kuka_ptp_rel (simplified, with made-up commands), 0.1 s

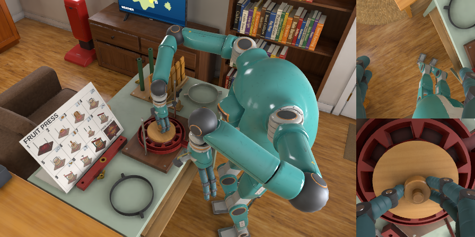R joints 94 54 -90 108 -90 70 140, 429 -123 82, -1 4 -100, -38 92 4, 30, tips 0 -23 145, 12 22 146, -12 25 147. L joints 100 98 -59 111 -64 107 -28, 359 358 367, 1 -1 -100, 34 -94 1, 126, tips 0 75 145, 12 -74 147, -12 -74 147. Torso joints 473. Base. Camera 490 851 1129, -10 -69 -71, -99 14 0

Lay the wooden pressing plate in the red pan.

R: PTP_REL {A1 -0.05, A2 -0.02, A3 -0.02, A4 -0.01, A5 -0.05, A6 -0.04, A7 0.00}
R: GRIP(16.6)
R: SET_thumb({thumb_x 0.0, thumb_y -11.1, thumb_z 4.0})
R: SET_index({index_x 0.0, index_y 8.0, index_z 2.5})
R: SET_middle({middle_x 0.0, middle_y 10.0, middle_z 3.0})
